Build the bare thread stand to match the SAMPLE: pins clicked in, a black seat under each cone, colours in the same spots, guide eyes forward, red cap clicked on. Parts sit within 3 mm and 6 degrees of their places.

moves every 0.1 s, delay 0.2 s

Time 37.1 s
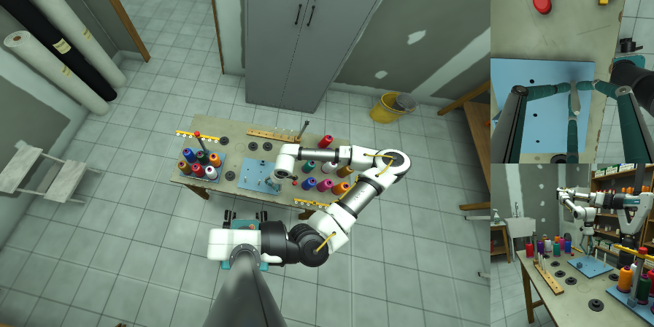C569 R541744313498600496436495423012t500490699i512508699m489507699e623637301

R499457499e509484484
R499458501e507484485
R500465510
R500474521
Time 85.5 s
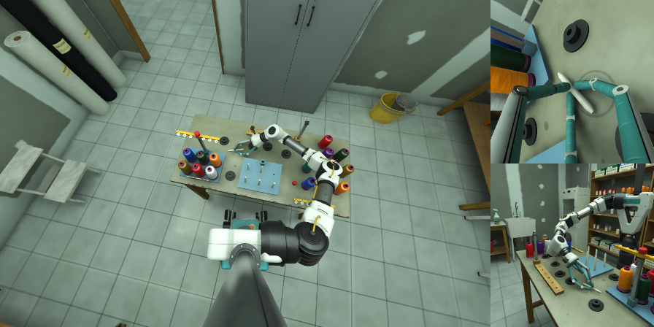C569 R486756376421561493561579506008t500490699i510503699m490502699e598693313

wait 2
R500499498
R500498498
R500496498
R499494499
R499492499t500502499i493499498
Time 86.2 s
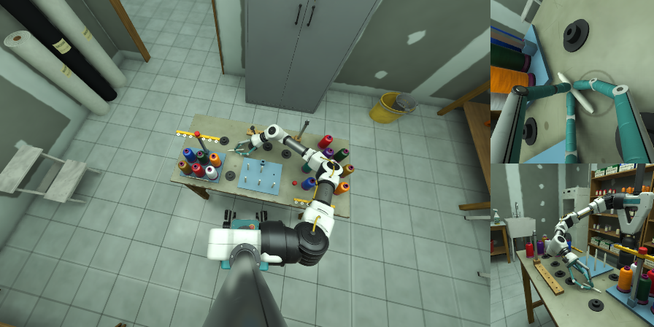C569 R487756376422562493561579506008t500491698i510503699m490503699e599693313

R499491499t500501500i493498498
hold
hold
Ri492498498m508498497
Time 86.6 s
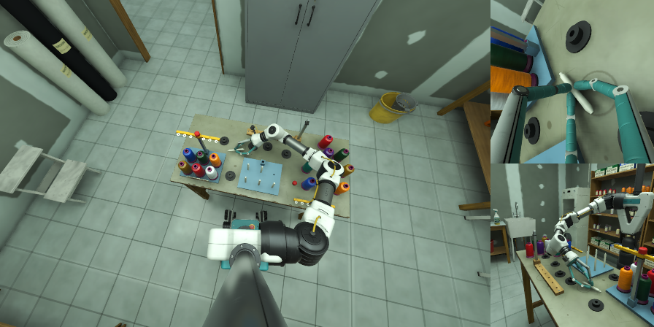C569 R487754376422562493561579506007t500492698i510504699m490503699e599692313

hold
hold
R499491499m507499498
R499482499
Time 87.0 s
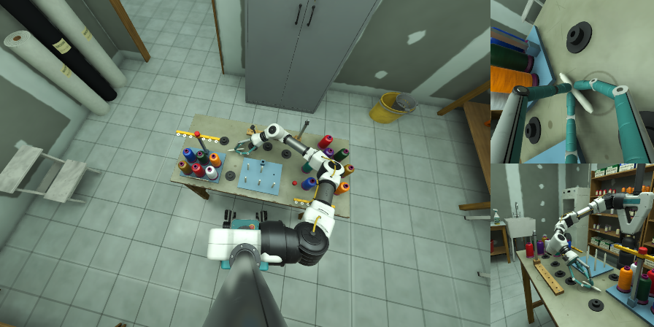C569 R487754376422562493561579506007t500492699i511504700m490503699e599692313

R499470500
R499462499m508499498
R500460501500500498500e507475506
R501464502501499495500
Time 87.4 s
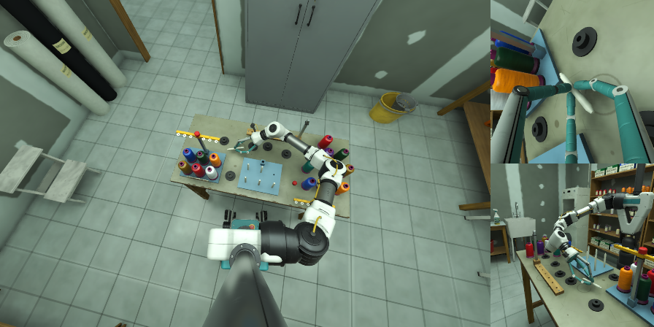C569 R487746376422562493561579506007t500492699i510504700m490503699e601688314

R503473506502498490500t501500500
R505480510503498484500
R506486514504497480500
R508489516504497478500
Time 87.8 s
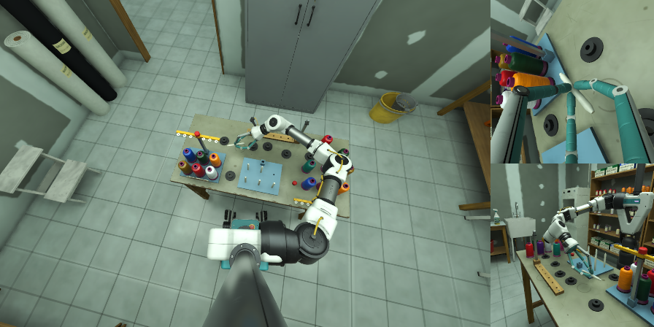C569 R488737378428569493569572508007t500492699i510504700m490504700e601678318

R508492517504496477500
R509494518504497476500
R508495517504496475500m508499497
R508496517504496475500
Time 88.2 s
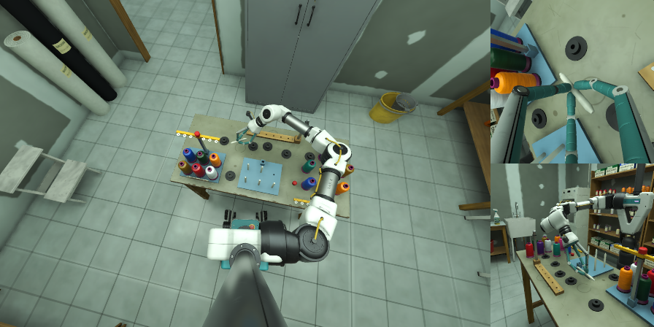C569 R493735384448585494584552514007t500492699i510504700m490504700e593665326

R508496516505496476500
R508497516505496476500
R508497516506496476500i491499497
R507497516506496476500
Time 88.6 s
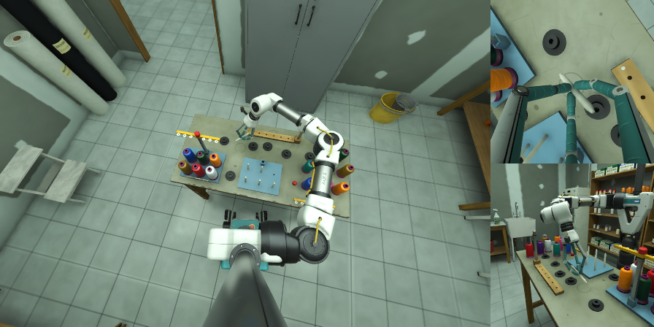C569 R498735390474597496595526520007t500492699i511504700m490504699e581654332

R507498516507496476500
R508498516507496477500
R508499516507496477500t500502499i493498498m507498498
R508499516507497477500
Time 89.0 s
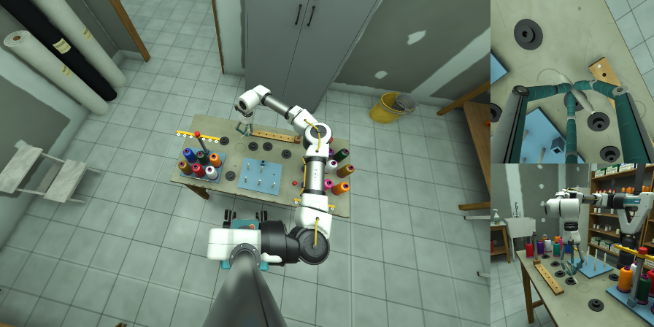C569 R503735397505600503596494526007t500492699i510504699m490504699e567647335

R507499515507496477500
R507499515507496477500
R507500514507496478500
R507500513507497479500
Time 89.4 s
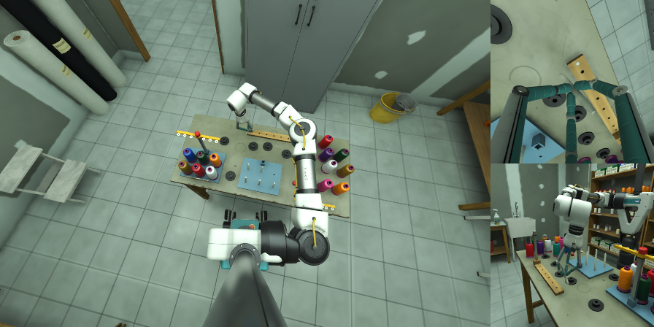C569 R508735403531594511590467529007t500493698i510504700m490504699e552644337

R506500511506498482500i492498497
R505500509504498485500m508498497
R503500506503498490500
R502499503502499493500m508499498
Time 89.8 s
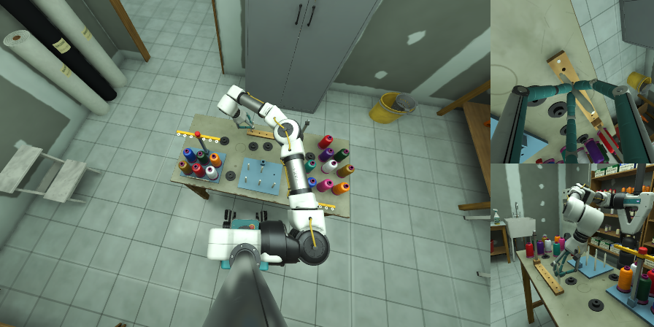C569 R512735407547586517582450529007t500493698i510504699m490504699e540645336

R501499501
R500499500501500498500
hold
R499499499
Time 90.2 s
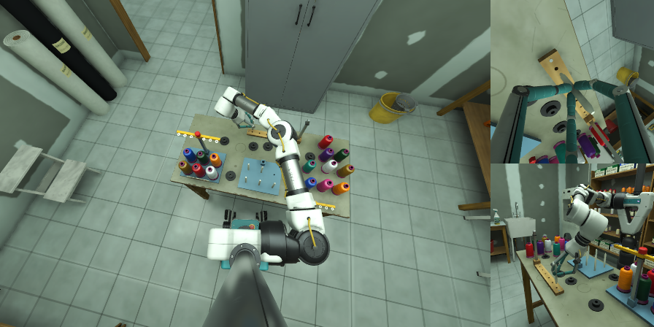C569 R513735408552583519578444528007t500493698i510504699m490504700e537645336

Ri492499498
hold
R498502498500500499500t500500501
R497508498499500498500
R496513498499500497500
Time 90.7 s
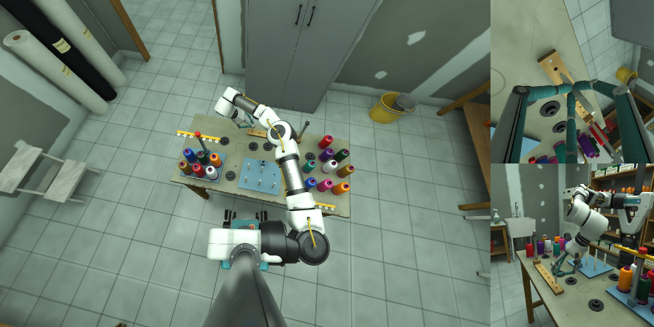C569 R513735409553583519578444528007t500493698i510504700m490504700e536646336

R496514499499500497500t500501499
R497512499
R499510498m509499497
R499507498
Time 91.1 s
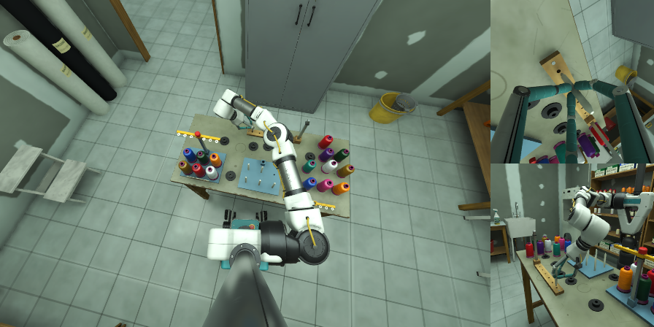C569 R512740408555581518576442529007t500493698i510504700m490504700e532650335

hold
hold
hold
hold
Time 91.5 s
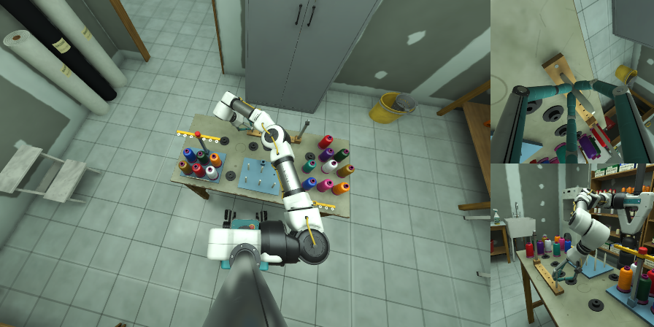C569 R512742408555581518576442529007t500493698i510504700m490504699e532651335

R500499499
Rt500500501
R501499499
hold
Rt500500499
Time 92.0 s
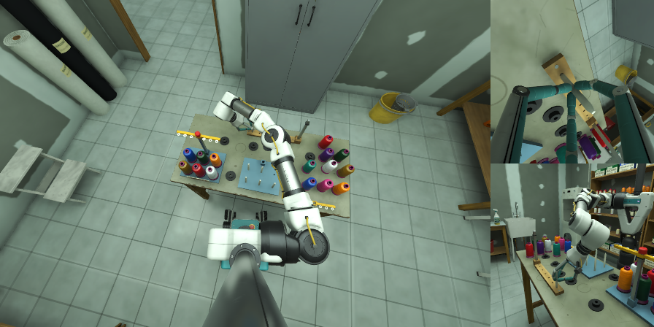C569 R512742408555581518576442529007t500492699i510504700m490504699e532652335

hold
hold
Rt500501500i493497498m507498498
hold
R499500498
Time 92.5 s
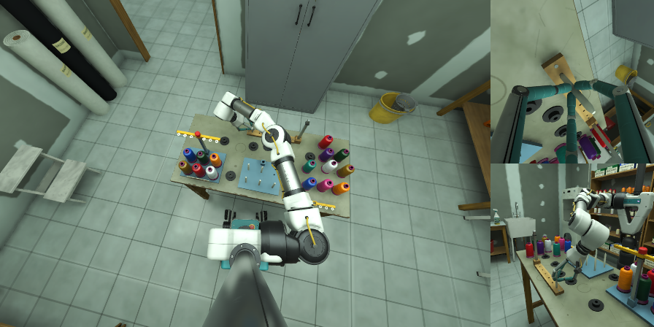C569 R513742408555581518576442529007t500492698i510504700m490504699e532651335

R499503498i493498497
R499504498
hold
Rt500502499i493499498
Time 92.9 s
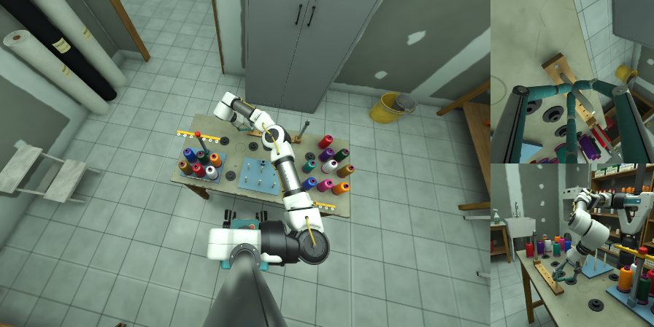C569 R513742408555581518576442529007t500492698i510504699m490504700e532652335

hold
hold
Rt500501500
hold
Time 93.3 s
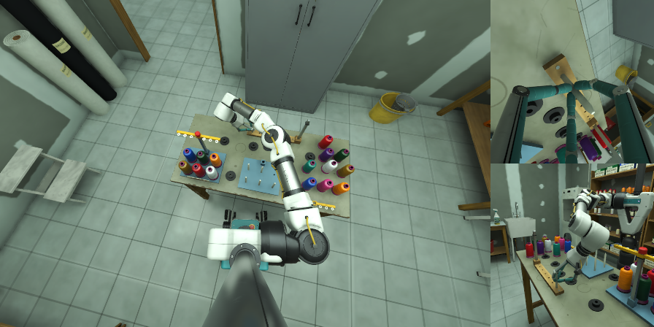C569 R513743408555581518576442529007t500493698i510504699m490504700e532652335

hold
R499498499
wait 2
Rt500501500i496499499m504499499
R499498499t500499500i500500501m500500501
R499497499i501501500m499501500
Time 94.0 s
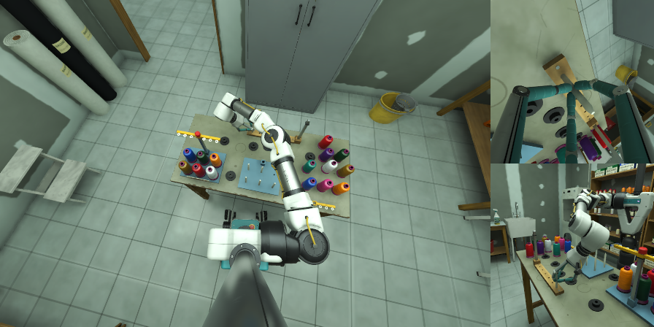C569 R513743408555581518576442529007t500493698i511504699m490504700e532652335

R499495498t500498500i501501500m499501500
R499491498t500497500i502501499m498501499
R499484498t500497500i502501499m498501499
R499472499t500492501i505504500m494504500
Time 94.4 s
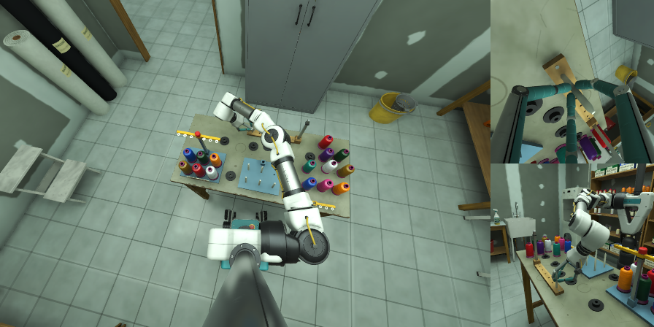C569 R512742408555581518576442529011t500491698i512505700m488505700e532651335

R499461499t500492501m495504500
R500455499499500502500m497504500
R501457499498500505500t500499500i499500500m501501500
R504467500496500511500i498500500m502500500
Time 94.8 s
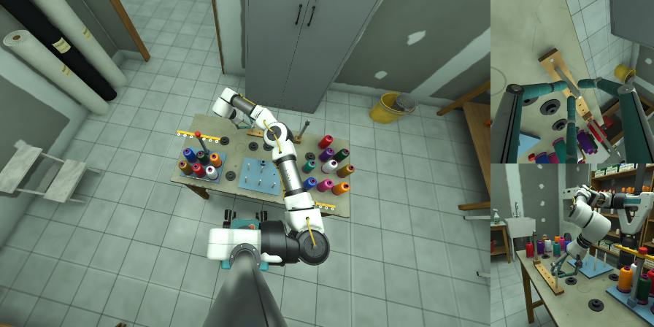C569 R512731408555582518576442529025t500482699i517509700m483509700e534644335

R505478500495500515500t500501500
R506488501494500519500
R506494501493500520500
R506496501492500521500
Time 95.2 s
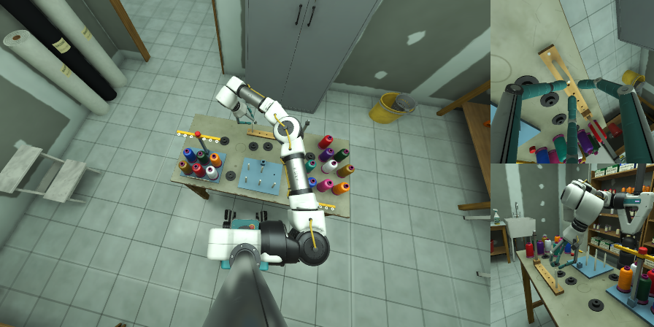C569 R513723408542590514584456532022t500483699i515509700m485509699e545638336

R506497501492500521500
R505497501494500520500
R505498501495500518500
R504499500495500514500
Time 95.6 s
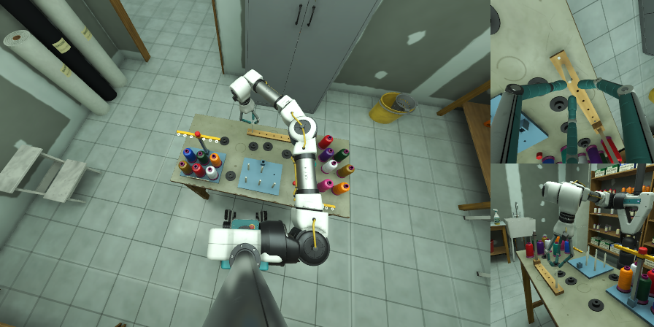C569 R514722408516599505592483535022t500483699i515509700m485509699e558640336

R503499500496500512500
R501498500497500509500
R501498500498501506500
hold
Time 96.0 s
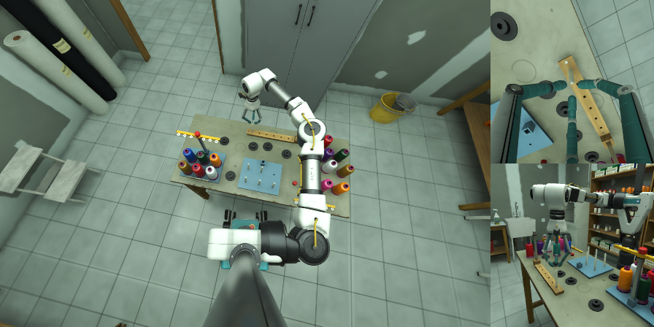C569 R514722409502600501594498535022t500483699i515509700m485509699e564643336

hold
hold
hold
R499500498
R499501499
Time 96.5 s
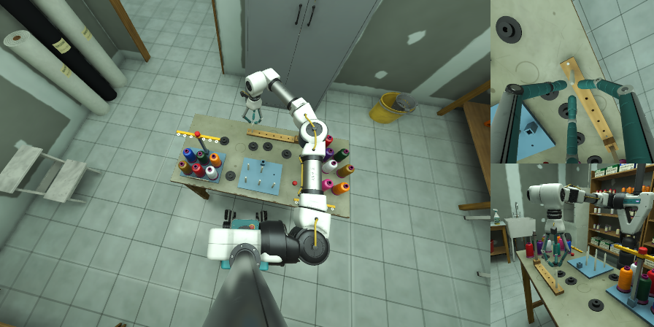C569 R513722409500600500594500535022t500483699i515509700m485509699e565644336

R499504499
R499505499
R499504498
hold
R499500499
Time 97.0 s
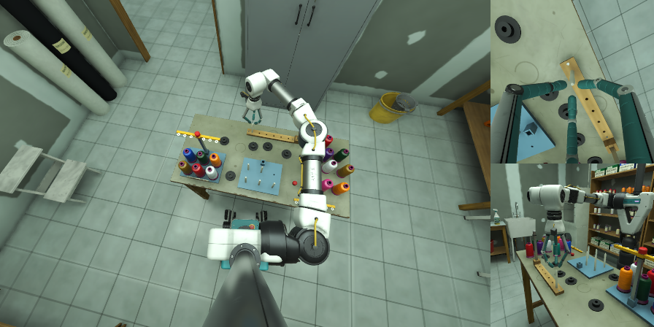C569 R513724409500600500594500535022t500483699i515509700m485509699e565645336

hold
hold
hold
R499506498
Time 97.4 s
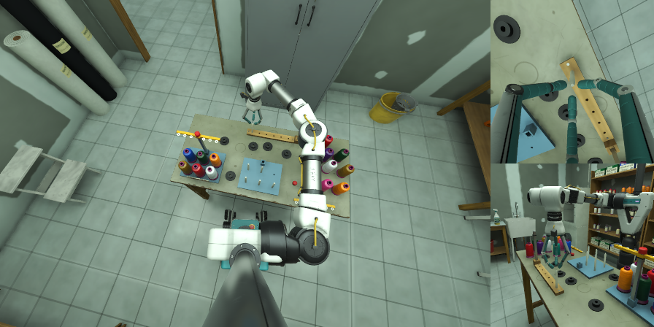C569 R513725409500600500594500535022t500483699i515509700m485509699e565645336

R499515498
R500528499
R500538499
R500540499500499500500
R499537498
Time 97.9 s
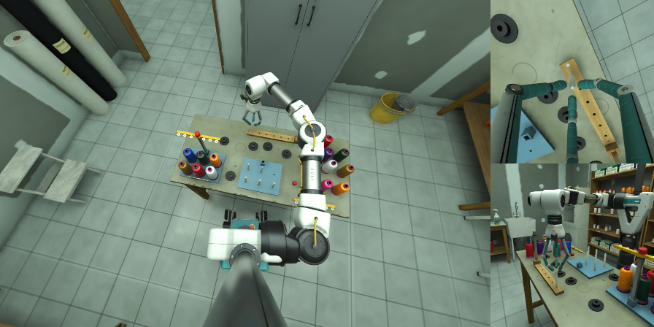C569 R514731409500600500594500535022t500483699i515509700m485509699e565650336

R499527499
R499519499t500502500i497498500m502499500
R499510499t500504500i496497500m504498500
Rt500504500i496497500m504498500
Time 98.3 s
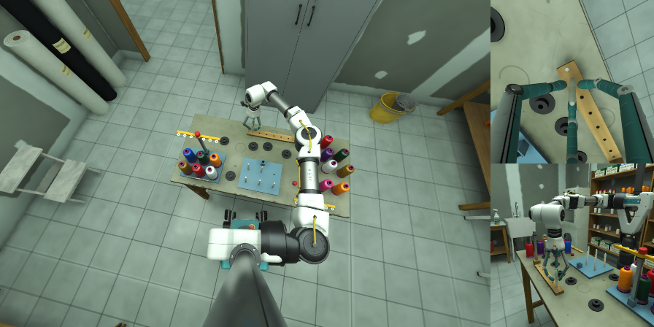C569 R514743409500600500594500535022t500483699i515509700m485509699e564655336

Rt500504500i495497500m504498500
Rt500504500i495498500m504498500
Rt500504500i495498500m504498500
R499499499t500501500i498499500m501499500
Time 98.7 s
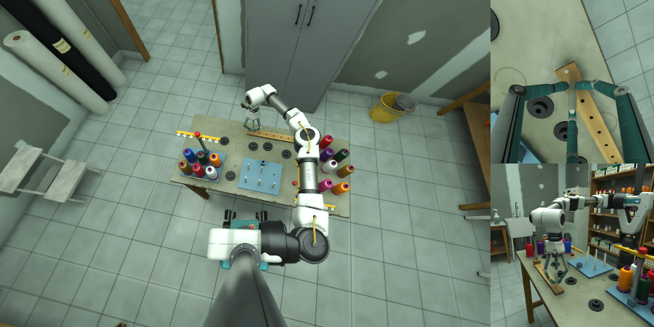C569 R514745409500600500593500535011t500488699i510505700m489506700e564656336

Rt500505498i493495497m507496497
Rt500509496i487492494m513492494
R499496499t500512495i484490492m516491493
R499489499i484491493
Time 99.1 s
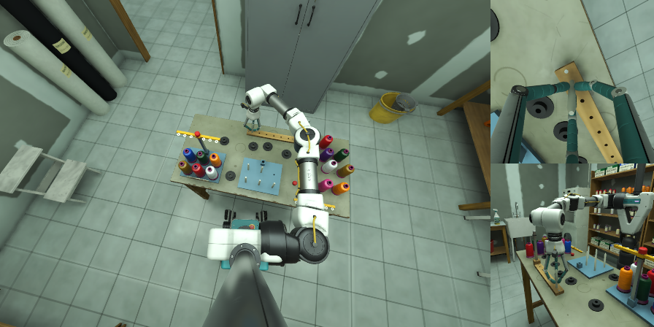C569 R514745409500600500593500535008t500489699i508504700m491505699e563656336

R501481494
R505477486
R511479473
R518483460
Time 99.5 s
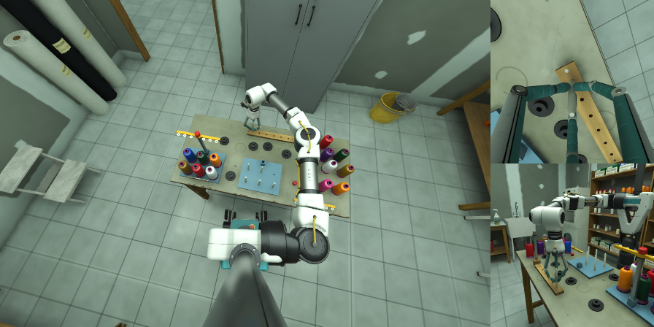C569 R514742408500600500593500536007t500490698i507504699m491506699e566653336

R522488448
R525490442
R526491439
R526491438
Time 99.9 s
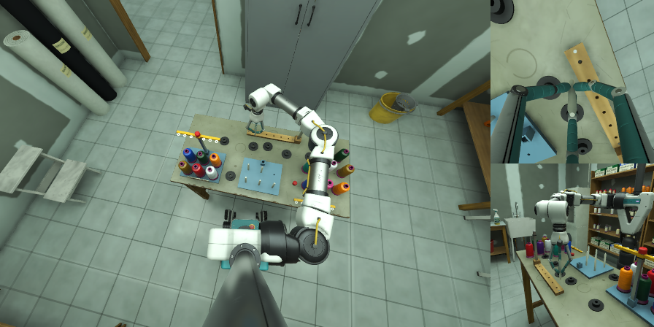C569 R520736395500600501593499536007t500490698i507504699m491506699e584648331

R526492437
R526492437
R526492437
R526492438
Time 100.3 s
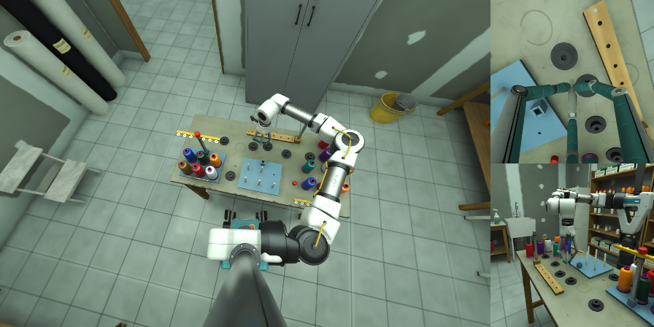C569 R529734374500600501593499536007t500490698i507504699m491506699e602645321

R526492438t500510497i485492493m515490493
R526492438
R525494440e536498464
R523496445e532499465
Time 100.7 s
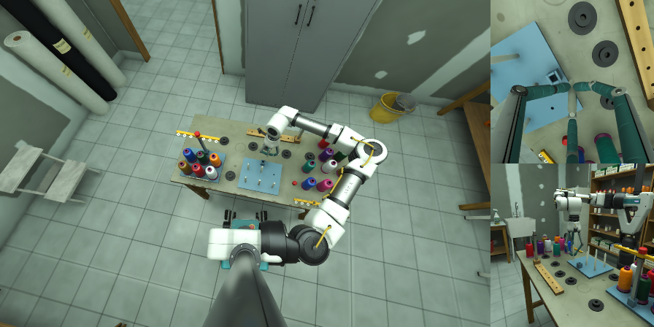C569 R537731353500600501594500535007t500490699i507504699m491505699e616643310

R518502454e528501469
R513510466
R508516478
R503516489
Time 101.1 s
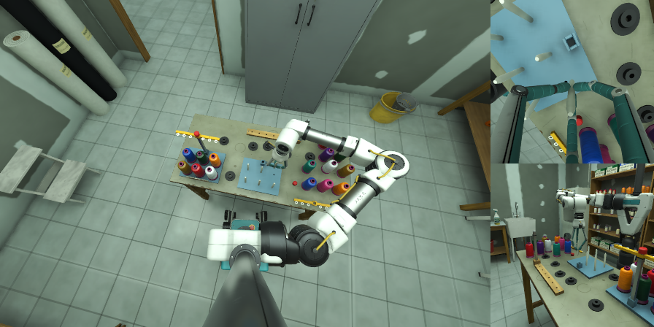C569 R545730335500600501593500536007t500490699i507504699m491505699e625642299

R500511495499500500500
R499506498
hold
hold
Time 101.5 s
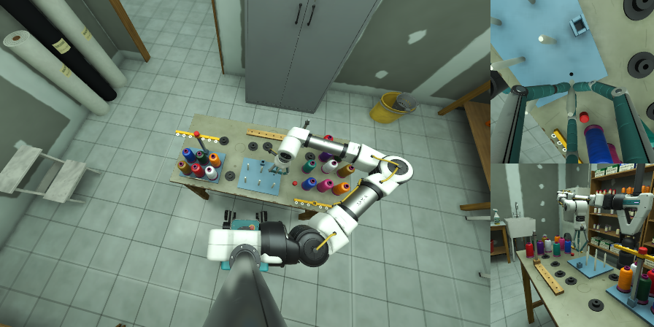C569 R546735331500600500594500535007t500490699i507504699m491505699e626644298

R499499499
hold
R499499499
R497504501499500499500
R495510502498500498500
R494514503
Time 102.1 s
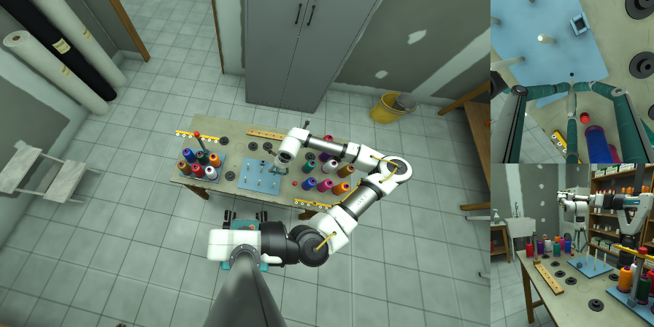C569 R546735331500600500594500535007t500490699i507504699m491505699e626644298

R494515503498500499500
R496513502
R498510500
R499506500
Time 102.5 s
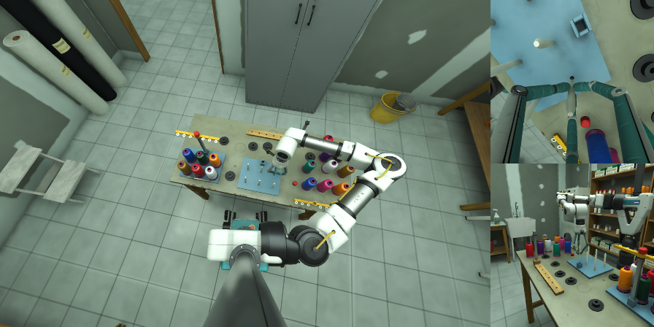C569 R545740332502600497594500535007t500490699i507504699m491505699e623646302

hold
R499501499
hold
hold
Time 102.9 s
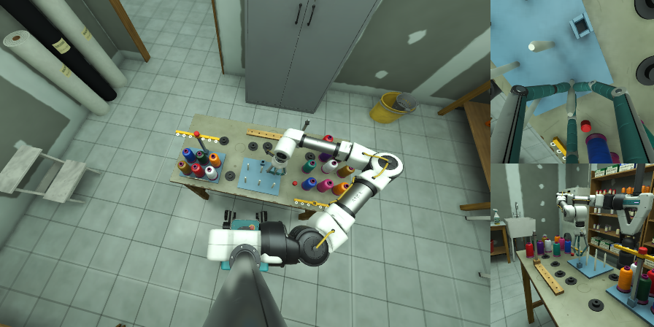C569 R545742332502600497594500535007t500490699i507504699m491505699e623647302

R499504499t500514495i482490492m520489491
R499507499m521488490
R499510499i481490491
R499510499
R500509499
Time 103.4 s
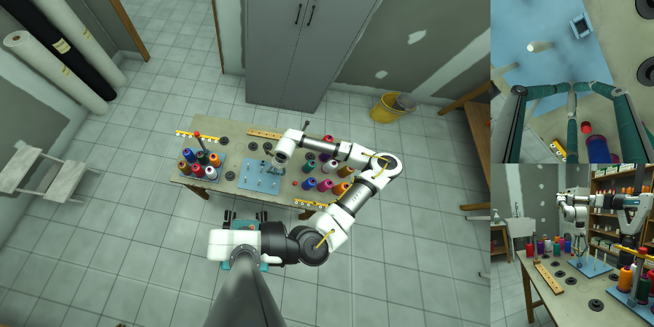C569 R545743333501600497594500535006t500490699i507504699m491505699e623648303

hold
hold
hold
R500500498
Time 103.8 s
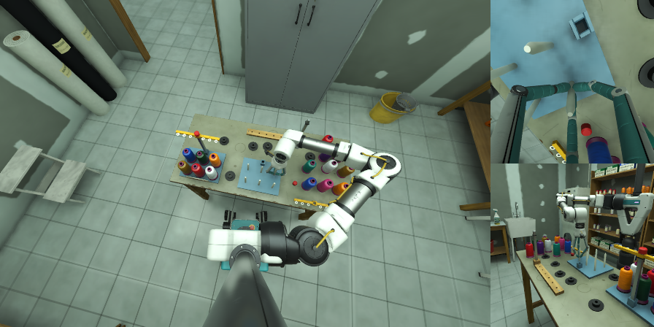C569 R545745333501600497594500535006t500490699i507503698m491505699e623648303

R500496498
hold
R499496499
hold
hold
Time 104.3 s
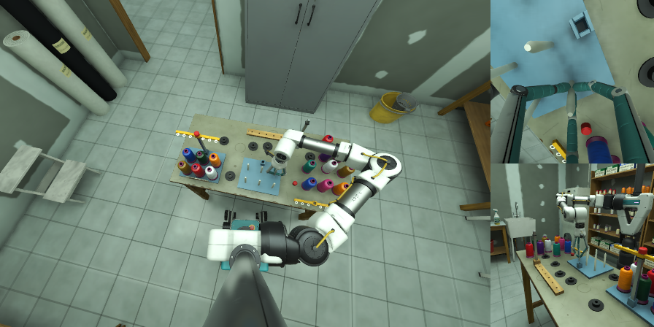C569 R545744332501600497594500535006t500490699i507503699m491505699e623648302

R499498499500500499500t500511496i486493494m516490493
R499499499t500504499i495498498m505497498
Rt500499500i501500500m499500500
R499497499t500499500i501501500m499501500
R499491499t500498500i501501500m499501500
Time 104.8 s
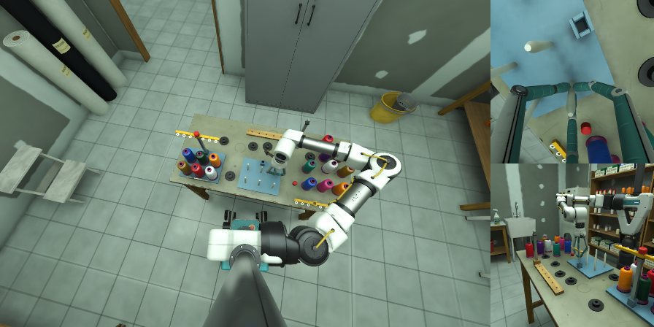C569 R545744332502600497593499535008t500489699i508504699m490506699e623648303

R499483499t500498500i502501500m498501500
R499470499t500496500i503502500m497502500e505486493
R499458499i504502500e505482492
R498450500i504503500m498501500
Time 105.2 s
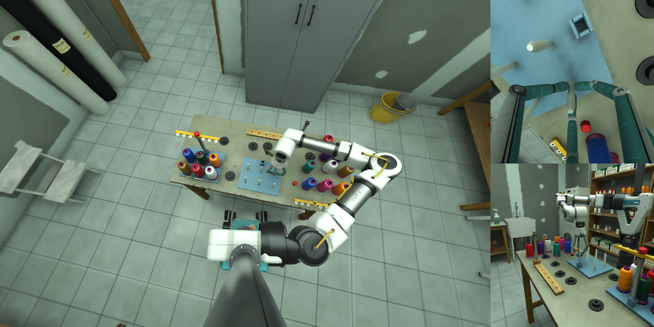C569 R545739332502600497594499535014t500486699i510505699m488507699e623646302

R495449501t500499500
R487458508500500500500
R477471515t500497500i503502500m497502500e485484515
R465489524500500500500t500491500i508504500m492504500
